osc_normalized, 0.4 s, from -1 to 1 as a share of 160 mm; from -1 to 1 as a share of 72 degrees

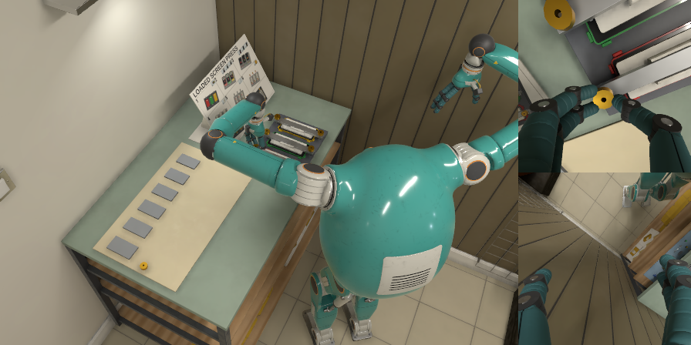R 267 -350 1153, 0 0 -100, 0 100 0, 126, tips 0 -75 146, 12 74 147, -12 74 147. L 488 290 861, 0 -1 -100, -94 -35 0, 15, tips 0 17 145, 12 -17 146, -12 -14 146. Base. Camera -711 571 2262, 60 -15 -79, -23 -97 0

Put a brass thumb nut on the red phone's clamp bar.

[0.000, 0.000, 0.000, 0.000, 0.000, 0.000, -1.00, 0.000, 0.000, 0.000, 0.000, 0.000, 0.000, 0.000, 0.000, 0.000, 0.003, 0.007, -0.001, -0.001, -0.006, -0.567, 1.00, 0.000, 0.000, 0.000, 0.000, 0.000, 0.000, 0.000, 0.000, 0.000, 0.000, 0.000, 0.000]
